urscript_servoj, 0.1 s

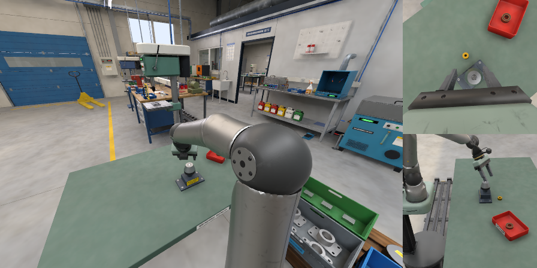R joints 69 9 65 110 -34 44 -132, 536 -136 148, 41 -29 -86, -57 -82 1, 61. Torso joints 408. Camera 11 102 569, 76 -46 -45, -52 -85 0
servoj([1.2109, 0.1627, 1.1394, 1.9181, -0.5906, 0.7609, -2.2989])
rq_move(113)
set_torso([0.408])

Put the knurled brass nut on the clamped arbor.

servoj([1.0599, 0.3818, 1.0755, 1.7333, -0.6592, 0.9750, -2.3104])
rq_move(148)
